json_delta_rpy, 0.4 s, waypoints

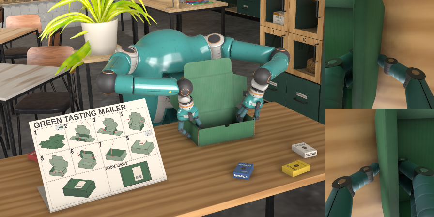R 438 -96 803, -20 19 -96, 15 97 16, 6, tips 0 -7 145, 12 15 146, -12 15 145. L 474 160 804, -23 -17 -96, 8 98 -20, 4, tips 0 3 144, 12 -17 145, -12 -18 144. Base. Camera 2121 -964 1608, -86 38 -34, 42 90 -5

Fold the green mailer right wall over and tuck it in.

{"right": {"position": {"x": 1.9, "y": 0.5, "z": 22.4}, "rotation": {"roll": 0.1, "pitch": 0.0, "yaw": -0.1}, "grip": 0.24, "thumb": {"thumb_x": 0.0, "thumb_y": -20.4, "thumb_z": -0.7}, "index": {"index_x": 0.0, "index_y": 13.4, "index_z": -0.1}, "middle": {"middle_x": 0.0, "middle_y": 14.4, "middle_z": 0.0}}, "left": {"position": {"x": -0.4, "y": -1.9, "z": -0.3}, "rotation": {"roll": -0.2, "pitch": -0.3, "yaw": -0.4}, "grip": 0.00, "thumb": {"thumb_x": 0.0, "thumb_y": -23.5, "thumb_z": -15.2}, "index": {"index_x": 0.0, "index_y": 17.5, "index_z": -6.6}, "middle": {"middle_x": 0.0, "middle_y": 9.4, "middle_z": -3.3}}, "base": {"forward": 0.0, "left": 0.1, "turn_left": 0.0}}
